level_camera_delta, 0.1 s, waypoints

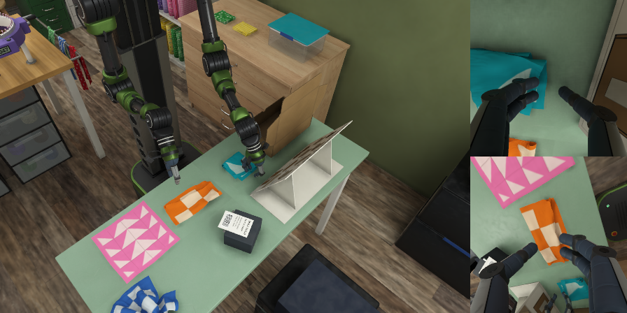R -204 1045 770, 8 98 -16, -40 17 90, 32, tips 0 -25 146, 12 24 147, -12 24 147. L 102 1176 900, -5 100 5, 70 7 -71, 29, tips 0 24 145, 12 -22 147, -12 -22 146. Base. Camera 1204, 2 77 64, 100 -2 0

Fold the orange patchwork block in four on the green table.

R500500500500500500499t500501500i500499500m500499500 L497484500498500497501t500500500i500501500m500500500 B500499500
